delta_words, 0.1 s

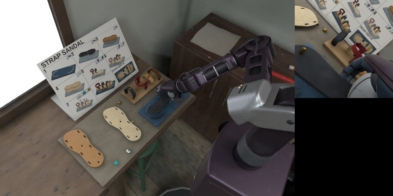R 110 892 643, 0 100 1, -80 0 59, 42, tips 13 13 104, 20 66 105, 5 69 105, -9 35 47, -18 35 43. Base. Camera 960, 3 81 58, 100 -3 0

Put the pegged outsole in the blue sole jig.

R right 1 down 13 away 1 cw 4 close 15t501520496i499491499m500491498r500500500l500500500 B500500500
